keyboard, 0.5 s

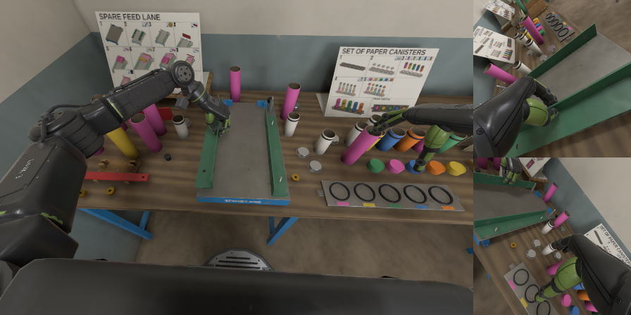R 366 316 250, 0 100 0, -38 0 93, 96, tips 15 -12 123, 21 106 124, 4 106 125, -13 107 122, -28 104 102. L -67 467 439, -6 99 -9, -100 -6 -2, 0, tips 14 -40 124, 24 -52 125, 7 -53 124, -9 -38 58, -22 -40 51. Base. Head 3 55. Camera 611, 0 82 57, 100 0 0

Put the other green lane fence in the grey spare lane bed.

L> d3 f12 w2 k1 l1
